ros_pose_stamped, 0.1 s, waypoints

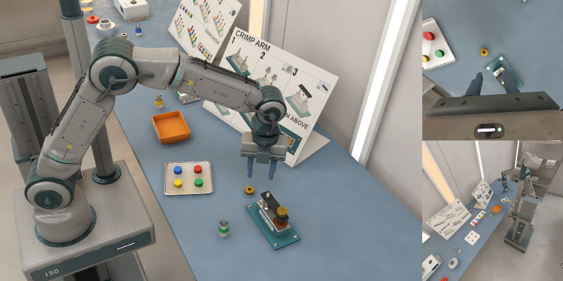R 239 501 120, -1 -1 -100, 55 84 -1, 44. Base. Camera 915 41 929, -69 32 -65, 42 91 0
pose: {position: {x: 0.2388, y: 0.5015, z: 0.1199}, orientation: {x: -0.285, y: -0.958, z: 0.004, w: 0.003}}
gripper: {position: 0.0440}
base: {forward: 0.0000, left: 0.0000, turn_left: 0.000}

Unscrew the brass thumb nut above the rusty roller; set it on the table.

pose: {position: {x: 0.2930, y: 0.5033, z: 0.1161}, orientation: {x: -0.608, y: -0.794, z: 0.007, w: -0.001}}
